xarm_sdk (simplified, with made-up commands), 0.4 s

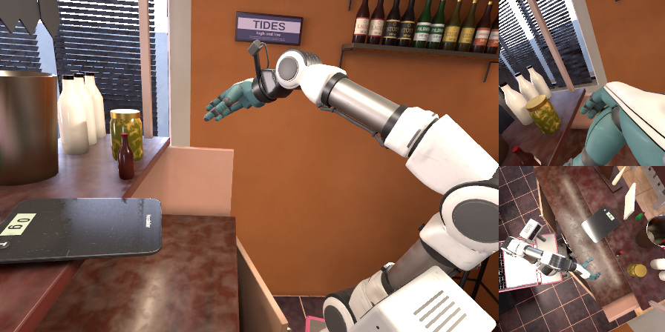R 671 -167 173, 77 21 -60, 28 -96 2, 80, tips 15 0 124, 21 94 126, 4 94 125, -12 95 122. Camera 429 518 291, 19 -93 -32, -97 -22 7
arm.set_servo_cartesian([670.6, -167.0, 172.6, 178.1, -52.9, 17.7])
arm.set_gripper_position(705)
arm.move_thumb(14.8, -0.3, 124.2)
arm.move_index(21.1, 94.3, 125.7)
arm.move_middle(4.0, 94.4, 125.4)
arm.move_ring(-12.5, 95.2, 121.8)

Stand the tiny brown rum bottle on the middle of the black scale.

arm.set_servo_cartesian([763.2, -139.5, 147.0, 179.4, -44.6, 18.7])
arm.set_gripper_position(709)
arm.move_thumb(14.9, -0.7, 124.2)
arm.move_index(21.0, 94.5, 125.7)
arm.move_middle(4.0, 94.8, 125.4)
arm.move_ring(-12.5, 95.0, 121.8)
